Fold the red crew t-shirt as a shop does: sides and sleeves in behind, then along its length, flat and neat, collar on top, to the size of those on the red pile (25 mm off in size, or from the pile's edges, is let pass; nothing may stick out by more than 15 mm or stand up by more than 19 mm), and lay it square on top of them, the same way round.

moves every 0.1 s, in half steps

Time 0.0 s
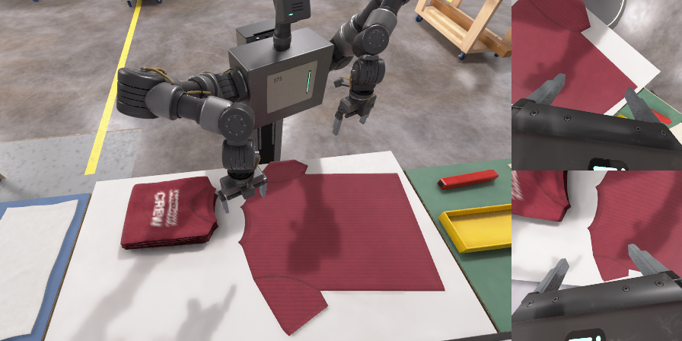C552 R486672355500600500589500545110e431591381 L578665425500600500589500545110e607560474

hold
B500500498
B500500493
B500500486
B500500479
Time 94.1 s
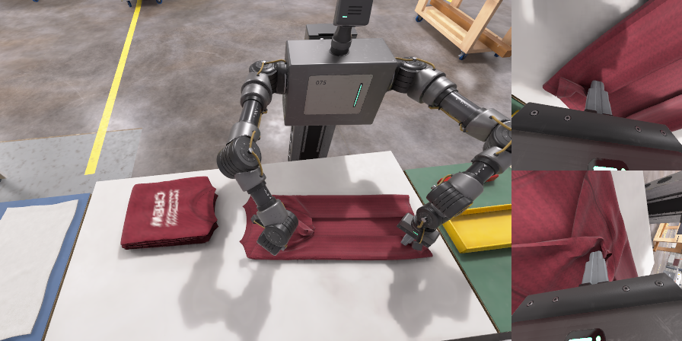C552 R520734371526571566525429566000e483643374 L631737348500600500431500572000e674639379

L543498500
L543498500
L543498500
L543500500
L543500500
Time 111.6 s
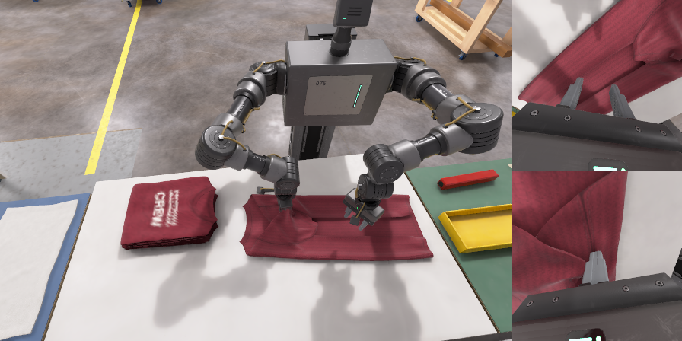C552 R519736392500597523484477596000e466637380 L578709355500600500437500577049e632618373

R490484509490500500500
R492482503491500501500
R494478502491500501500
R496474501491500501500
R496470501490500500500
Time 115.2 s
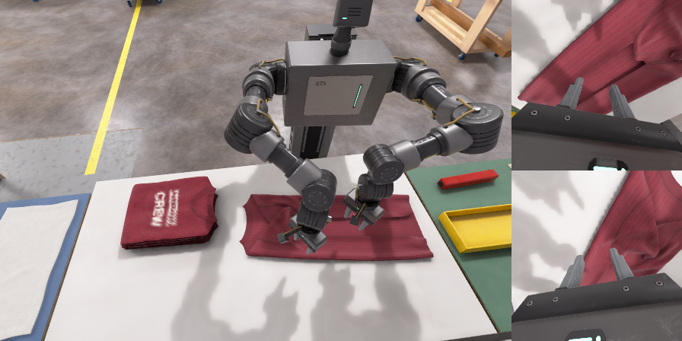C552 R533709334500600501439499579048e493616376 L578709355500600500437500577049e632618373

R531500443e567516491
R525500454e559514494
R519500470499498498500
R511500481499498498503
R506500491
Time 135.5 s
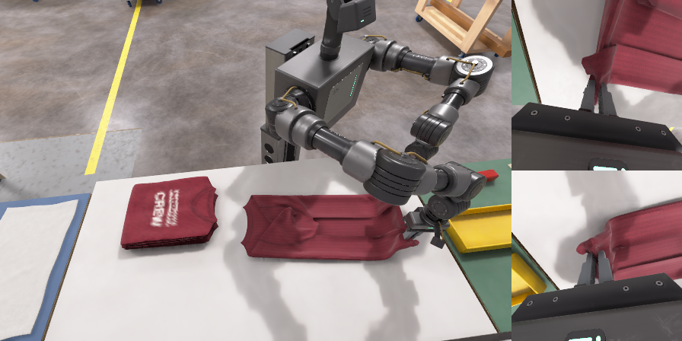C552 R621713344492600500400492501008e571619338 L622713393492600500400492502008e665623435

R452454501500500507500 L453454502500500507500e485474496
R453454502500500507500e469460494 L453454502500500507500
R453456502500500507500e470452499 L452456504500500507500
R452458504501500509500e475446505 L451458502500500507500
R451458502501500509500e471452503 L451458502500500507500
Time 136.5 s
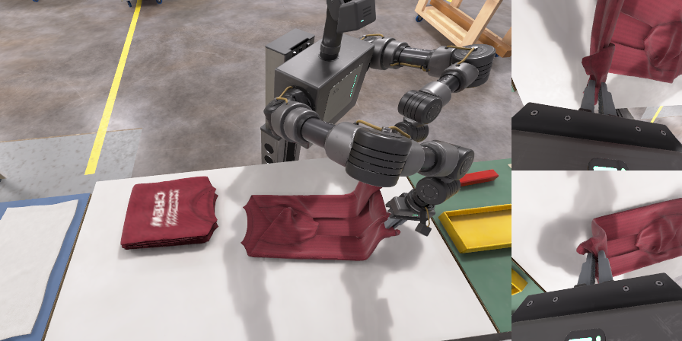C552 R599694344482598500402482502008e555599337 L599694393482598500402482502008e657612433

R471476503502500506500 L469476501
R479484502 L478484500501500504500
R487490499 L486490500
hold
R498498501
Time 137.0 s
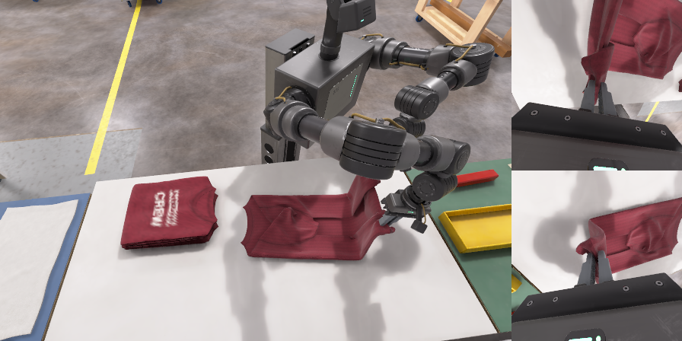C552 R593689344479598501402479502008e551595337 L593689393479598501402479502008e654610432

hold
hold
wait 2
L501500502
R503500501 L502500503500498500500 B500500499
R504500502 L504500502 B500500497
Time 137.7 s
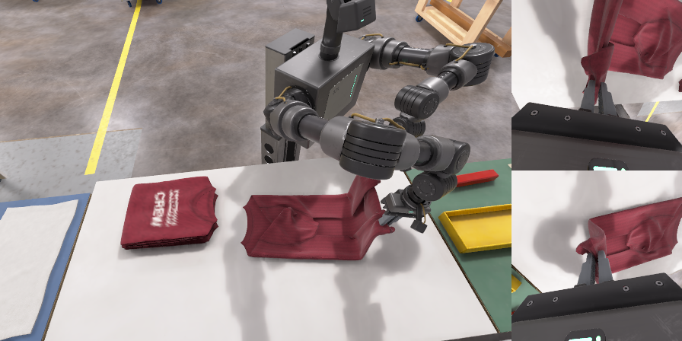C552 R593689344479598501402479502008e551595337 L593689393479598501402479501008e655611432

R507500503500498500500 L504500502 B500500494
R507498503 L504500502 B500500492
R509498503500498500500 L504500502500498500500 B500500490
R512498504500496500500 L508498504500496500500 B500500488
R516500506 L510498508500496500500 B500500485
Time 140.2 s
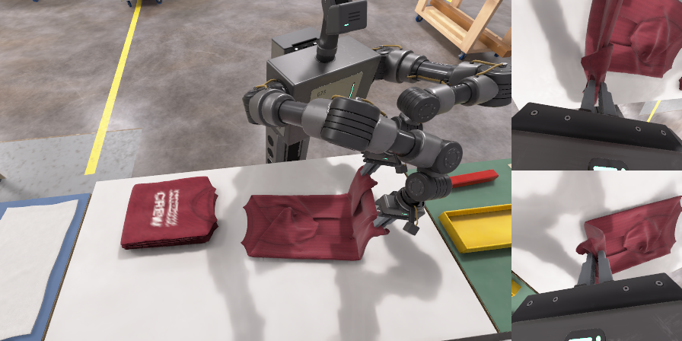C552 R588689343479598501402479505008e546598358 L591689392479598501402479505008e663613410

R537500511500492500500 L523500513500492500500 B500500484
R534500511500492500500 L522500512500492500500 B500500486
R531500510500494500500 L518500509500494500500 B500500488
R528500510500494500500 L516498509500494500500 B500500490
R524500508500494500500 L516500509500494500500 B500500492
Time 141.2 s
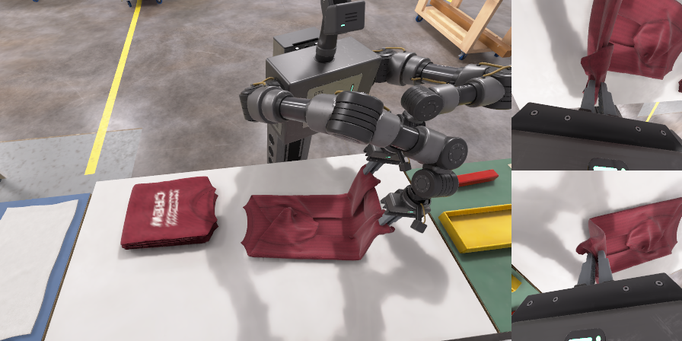C552 R593689344479598501402479502008e551600365 L593689393479598500402479502008e667613407

R503500501 L502500503
R503500501
R501500502498498501500
hold
hold
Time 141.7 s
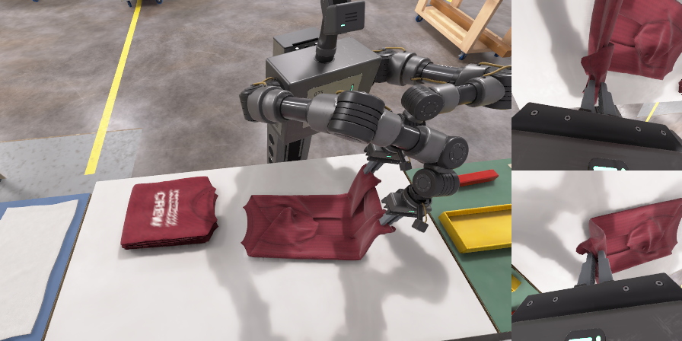C552 R593689345478598500402478501008e552600365 L594689394479598500402479501008e667613408

hold
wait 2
R493496500 L493496500
R484490498501502497500 L486490500e486476500
R473480499 L474480501500502500500e476458500
R462474501 L465474502e469458497
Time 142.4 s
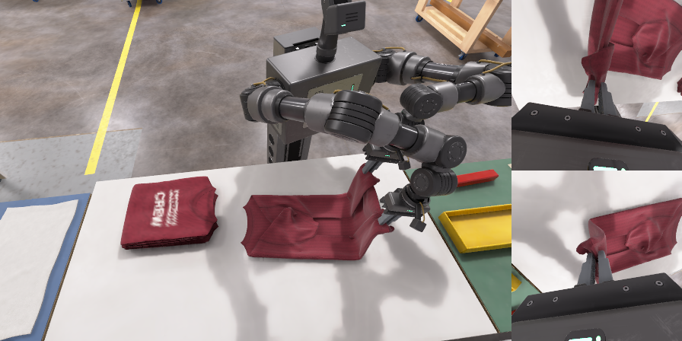C552 R591688344479598500402479502008e548598364 L592688394479598500402479501008e665609408

R453468502501500502500 L455468504e463466491
R449466503 L450466505
R447464504e450458498 L447464504
R446464503e450452505 L446464503501500502500
R445468504 L443468502
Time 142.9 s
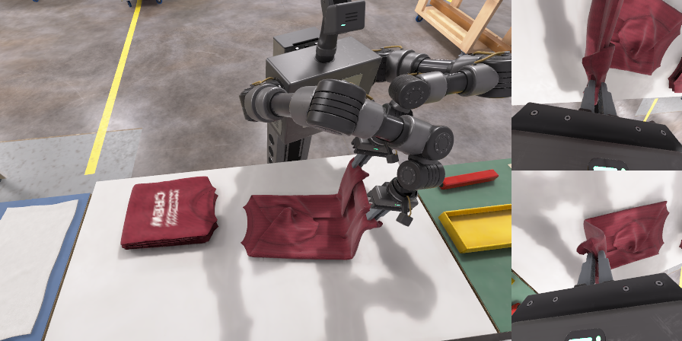C552 R579680345479598500402479502008e537589362 L580680394479598501402479502008e654602405

R443476502 L443476502499500503500
R443496502501500502500 L443496502
R442514500 L443514502
R443526502 L443526502
R442530503499500503500 L443530502
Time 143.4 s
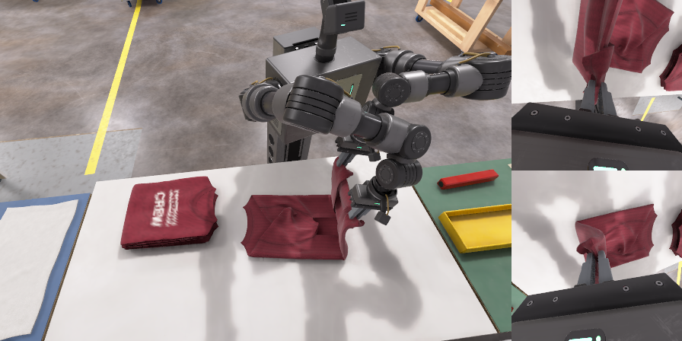C552 R567679345479598501402479502008e524586358 L568679394478598500402478502008e642601400

R442530503 L442532503
R445530504 L445530504499500503500
R451528502 L449528503
R458526502499500503500 L458524502
R468520502 L469520501499500503500
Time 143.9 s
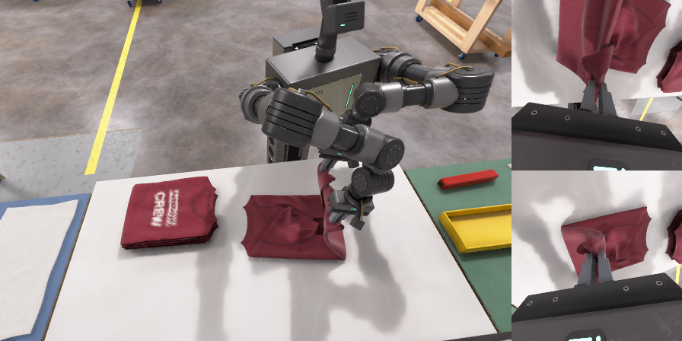C552 R554686345478597500403478502008e514589353 L554686395477597501403477502008e630607395

R479512502 L479512502
R491504501501500502500
hold
hold
hold
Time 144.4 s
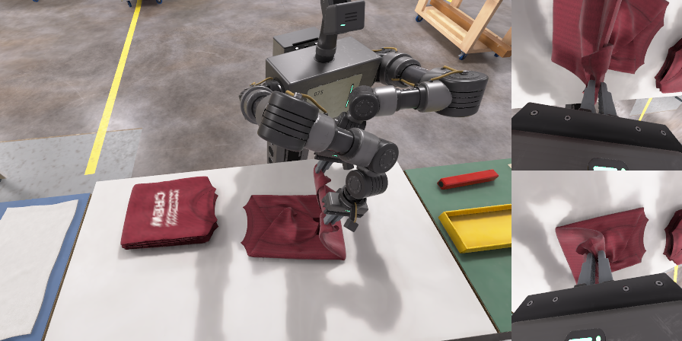C552 R550688346476597501403476501008e513590352 L551688395476597500403476502008e627608395

hold
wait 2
R503500501 L503500501 B500500499
L503500501500498500500 B500500497
R504500499 L503500501 B500500494
R506498501500498500500 L503500501 B500500492
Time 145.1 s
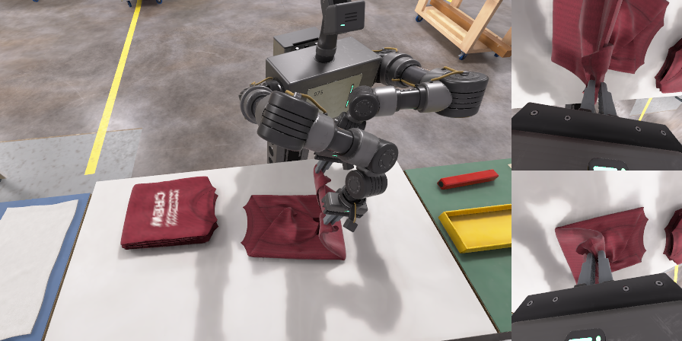C552 R550688346476597501403476502008e512590353 L551688395476597500403476502008e627608394

R507500500 L504500499500498500500 B500500490
R513500501500496500500 L507500500 B500500489
R517500500500496500500 L510500500500496500500 B500500487
R522498500500496500500 L513500501500496500500 B500500485
R522500500498496501500 L514500500500494500500 B500500483
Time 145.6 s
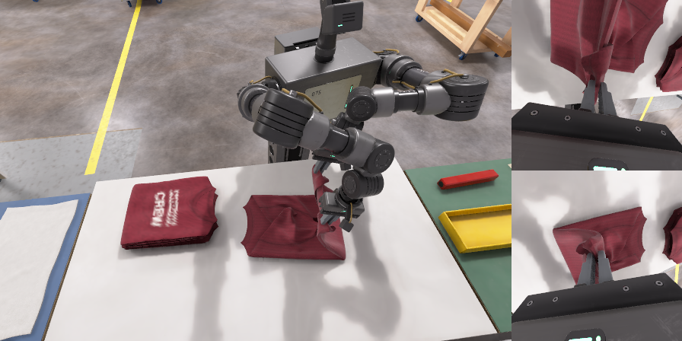C552 R547688346476597501403476504008e510590355 L549688395476597501403476504008e626608391

R526500499500494500500 L516498502500494500500 B500500482
R529500500500492500500 L517498500500494500500 B500500481
R534498501500492500500 L522500500500492500500 B500500479
R536500500500492500500 L523500499500492500500 B500500478
R539500500500492500500 L524500500500492500500 B500500477
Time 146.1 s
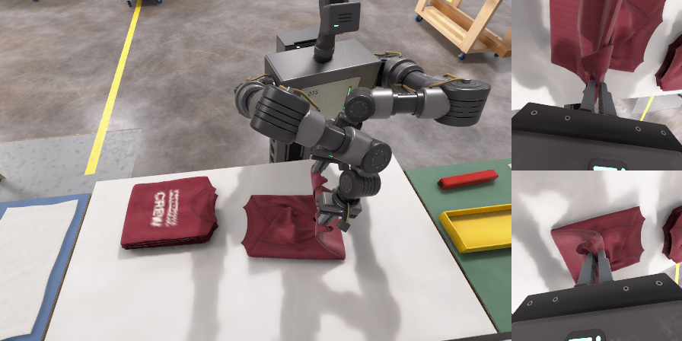C552 R546688346476597501403476504008e509591359 L548688395476597501403476505008e624608386

R540500499500492500500 L524498500500492500500e525494505 B500500476
R542498501498490501500 L524500500500490500500e525494505 B500500475
R543498500500490500500 L527500501500490500500e527494504 B500500475
R545498499499490498500 L527500501500490500500 B500500475
R548500499499490498500 L529500500500490500500 B500500474
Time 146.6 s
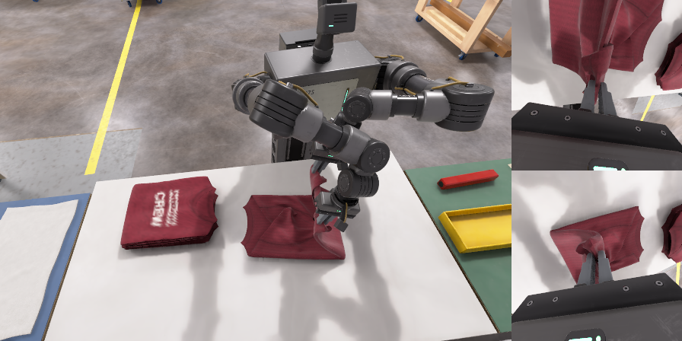C552 R545688346477597501403477506008e509592364 L547688395476597501403476506008e622607380

R548502499500490500500 L529500500500490500500 B500500474
R548500499500490500500 L529500500500488500500 B500500475
R548500499500490500500 L530500501500488500500 B500500476
R548500499500488500500 L531500499500490500500 B500500476
R548500499500488500500 L529498500500490500500 B500500476
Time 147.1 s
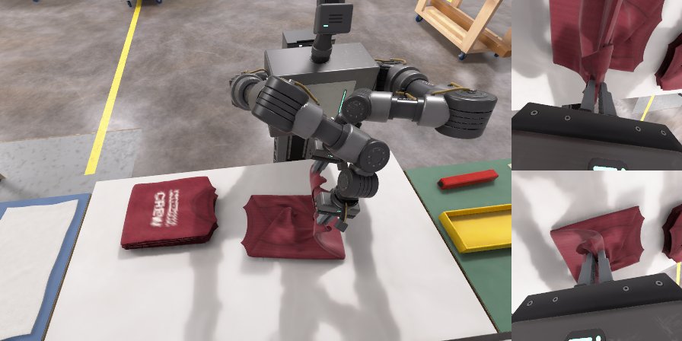C552 R545688346476597502403476505008e510593370 L548688395476597501403476506008e620607374

R545500499500490500500 L527498501500490500500 B500500477
R543500500498490501500 L527500501500490500500 B500500478
R542500501498490501500 L526500499500490500500 B500500480
R543498500500490500500 L526500499501490502500 B500500481
R540498499500492500500 L524500500501492502500 B500500483
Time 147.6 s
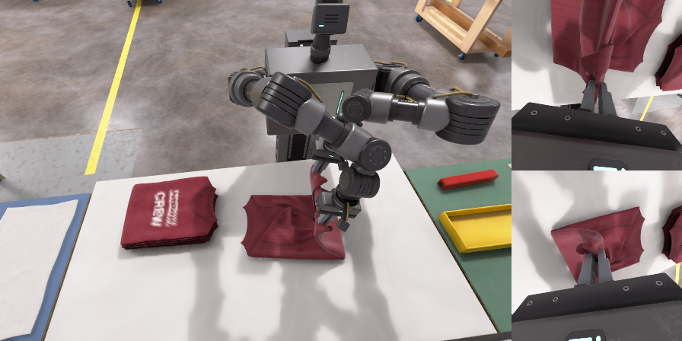C552 R546688346476597501403476505008e512595375 L548688395476597501403476505008e618607369

R538500499500492500500 L523500502500492500500 B500500484
R533500499500494500500 L520500501500492500500 B500500486
R529500500500494500500 L517498500500494500500 B500500487
R526500499500494500500 L517500500502494499500 B500500489
R524500500500494500500 L514500500502494499500 B500500492
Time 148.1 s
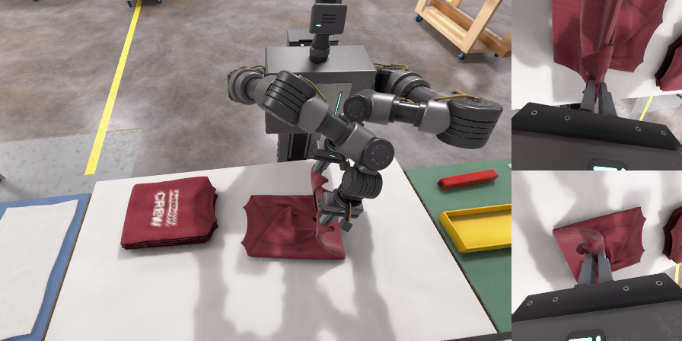C552 R547688346476597501403476504008e515597379 L549688395476597501403476504008e618607366

R522500500500496500500 L514500500 B500500494
R519500499500496500500 L512500499500496500500 B500500496
R514498500 L510500500
R510498500500498500500 L506500501498498501500
R507498500498498501500 L506498501498498501500
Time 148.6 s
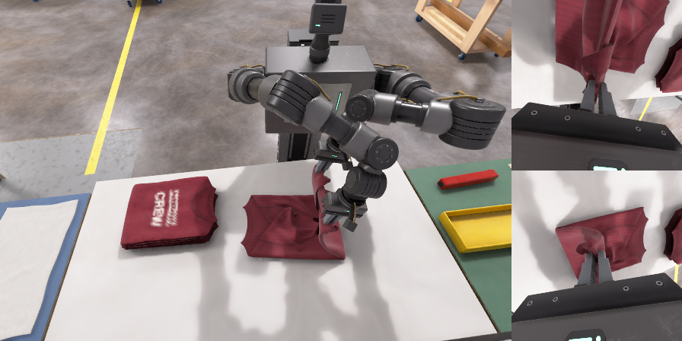C552 R550688346476597501403476502008e518597380 L551688395476597501403476502008e619607365

R504500499
R503500501500498500500
L500500500
hold
R500500500
hold
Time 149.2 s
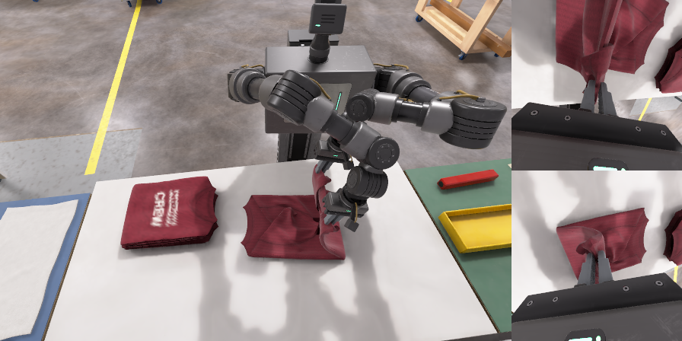C552 R550688346476597500403476501008e519597381 L551688395476597500403476502008e619606365

hold
hold
R496502501 L496502501
R489504502 L491506501
R482508502 L484510501
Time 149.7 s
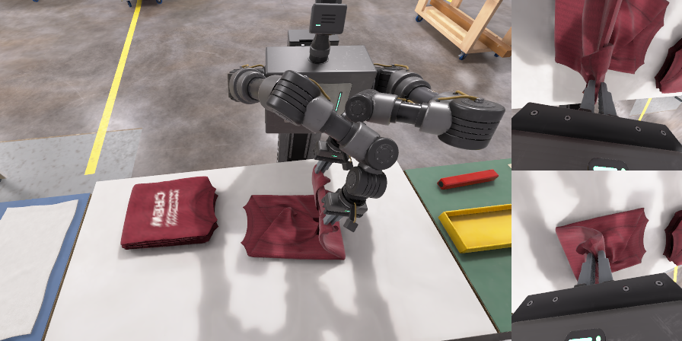C552 R549689346476597500403476501008e518598380 L550689395476597500403476502008e618607365

R475514502499502503500 L477514501501500502500
R467520501 L467520501
R462526501501500504500 L461524502499500503500
R455528501 L456528503498500504500
R453532502501500504500 L453530502499500506500
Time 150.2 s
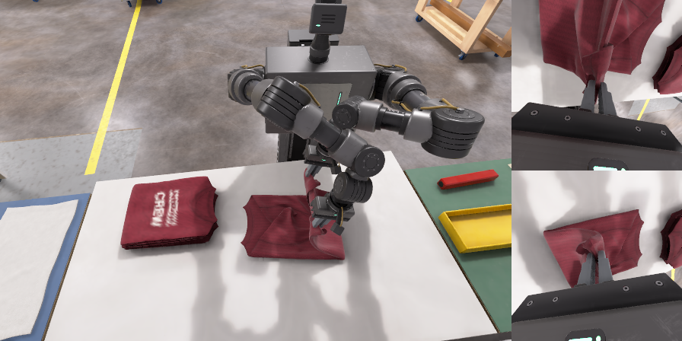C552 R541694346474597501403474501008e512599377 L542694395474597500403474502008e610612364

R453532502 L452532501
R455534504501500504500 L453534502501500504500
R453534502 L455534501501500504500
R453534502499500503500 L455534501
R455534501499500503500 L455534501501500504500
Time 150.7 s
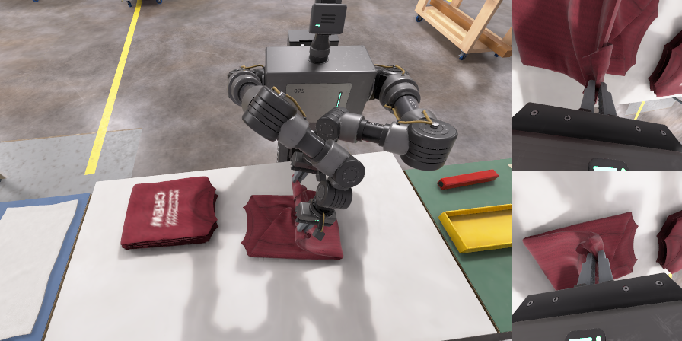C552 R531702346472596501404472501008e504602373 L532702395472596501404472502008e600620362

R456536503501500504500 L456536503
R458536502501500504500 L456536503499498506500
R459538504501500504500 L458536502
R458538502 L459540504
R461540502499500503500 L461540502499500503500
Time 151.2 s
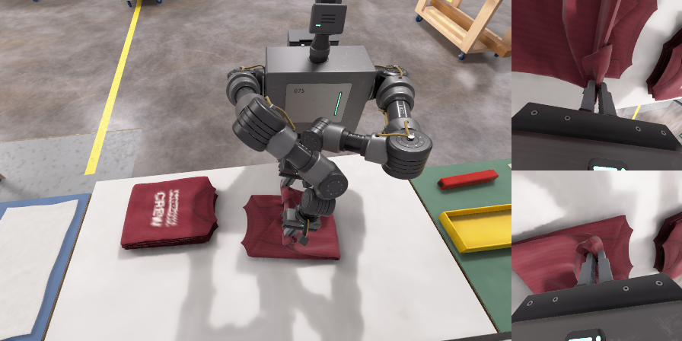C552 R519712347469595501405469501008e498608370 L520712396469595501405469501008e591629363

R461542502499500503500e470536484 L461542502501500504500
R462542501498500504500e473540485 L462542501
R465544502499500503500 L465544502501500504500
R467544501499500503500 L468544502e476534507
R472544502499500503500 L472544502499500503500
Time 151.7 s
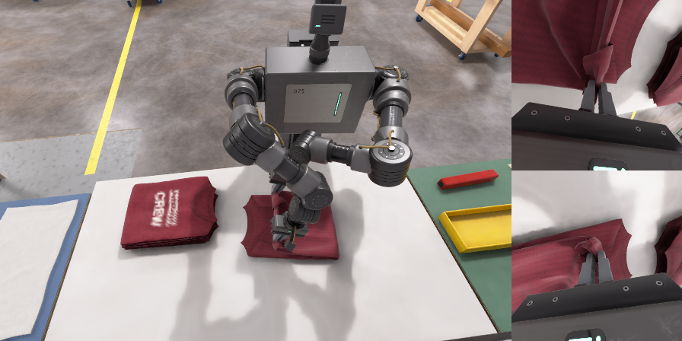C552 R511721347467594501406467502008e492616367 L512722396467594501406467501008e584639364

R477544501499500503500 L477544501
R484538501 L484538501499500503500
R490532500e490532492 L491532501
R497522499e491526494 L496522501
R498516501e494526494 L498516501
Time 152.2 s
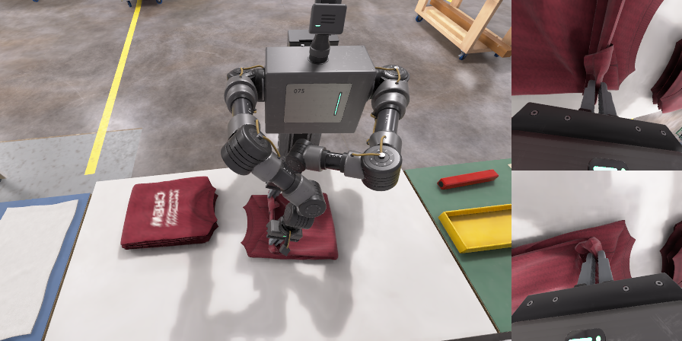C552 R508730347466594501406466502008e490624365 L509730396466594501406466501008e582646365

Re496512498
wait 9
L500500500
hold
hold
R500500500500500500512 L500500500500500500512
hold
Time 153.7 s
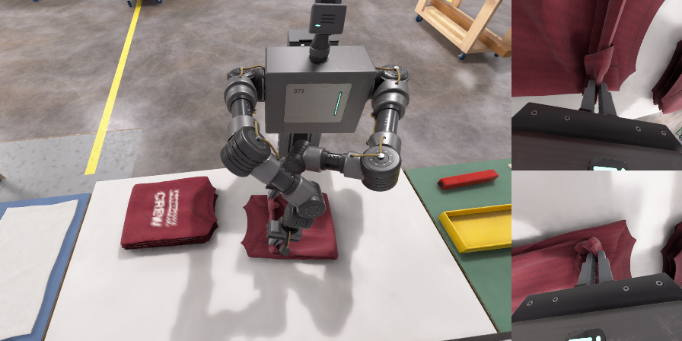C552 R508731347466594500406466502008e489625364 L508731396466594501406466501008e581647365

hold
hold
R501500502500500500516 L500500500500500500516
R503498501 L503498501
R504498499500500500519 L504498499500500500518
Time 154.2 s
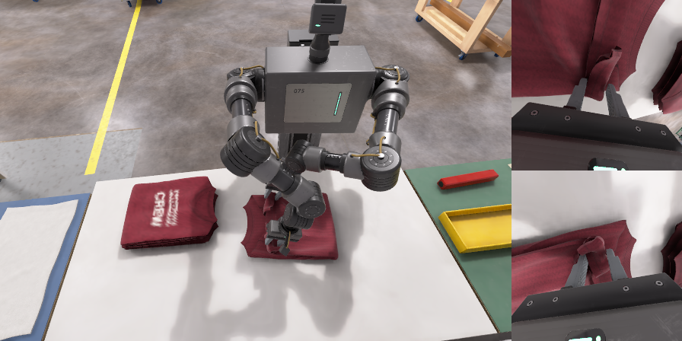C552 R508731347466594500406466502036e489625364 L509731396466594501406466501036e582647365

R507496500 L507496500
R507498500500500500511 L507498500500500500510
R507498500 L508496502
R507498500 L507498500
R507498500 L507498500
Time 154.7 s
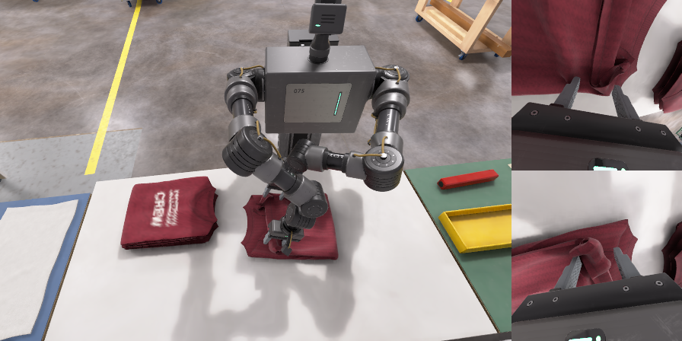C552 R509731347466594501406466502060e490625365 L510730396466594501406466501060e583646365

R507498500
hold
hold
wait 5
R498500501
R497502499 L498502501
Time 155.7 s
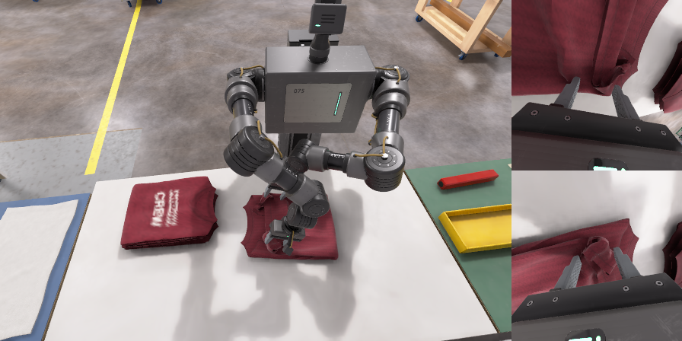C552 R510730347466594500406466502060e491625365 L511730396466594501406466501060e583646364

R496504501 L496502501
R493506500 L493504500
R491506501 L490506500
R488504501 L487506502
R488502501 L487504502
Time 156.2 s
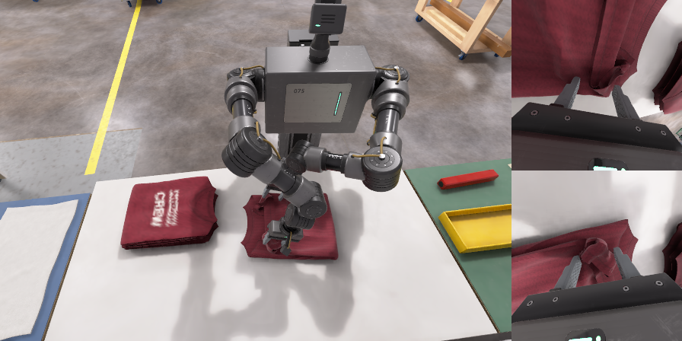C552 R509732347466594500406466502060e490626364 L509731396466594501406466501060e582647365

R486502500 L486502500
R486500500 L484500498
R484500501 L484498501
R484500501 L484498501
R484500501 L484500501499500503500
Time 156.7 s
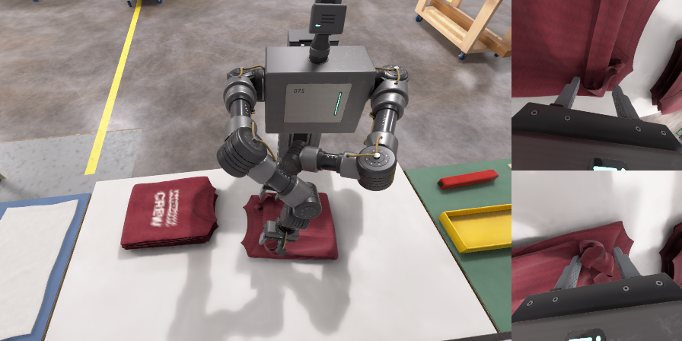C552 R505732347466594501406466502061e487626364 L505732396466594501406466501060e579648366

R486500500 L483500500
R484500498 L484500501
R484500498 L486498500
R483500500 L484498501499500503500
R484500501 L483498500
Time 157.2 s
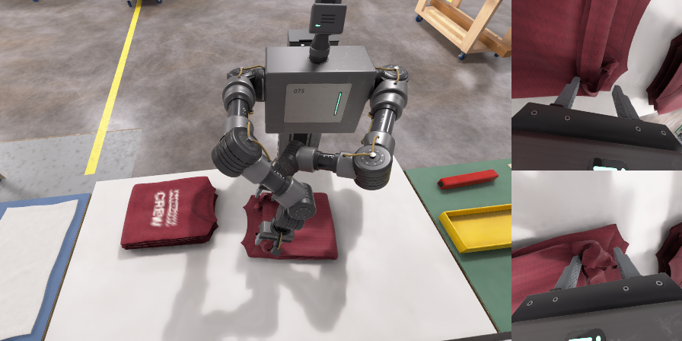C552 R501732347466594500406466502061e483625364 L501732396465594501406465502060e577648367

R484500501 L486500500499500503500
R483500500 L486500500
R483500500 L486500500499500503500
R483500500 L484500501
R483500500 L486500500501500504500
